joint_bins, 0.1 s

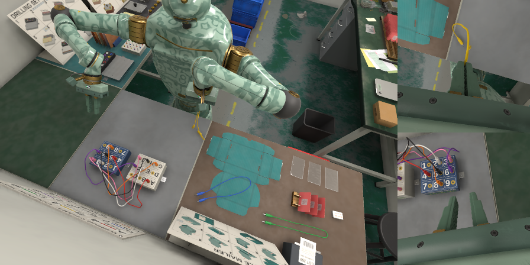R joints 124 70 -107 135 -138 83 -139, 497 -270 191, 61 5 -79, 9 -100 0, 22. L joints 119 45 -77 130 -108 125 51, 347 162 251, 0 0 -100, 10 -99 0, 2. Torso joints 258. Base. Camera 761 273 875, -44 -11 -89, -36 93 6

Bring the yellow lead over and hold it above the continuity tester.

128 128 128 128 128 128 128 50 142 125 129 115 132 139 116 0 128 128 128 128
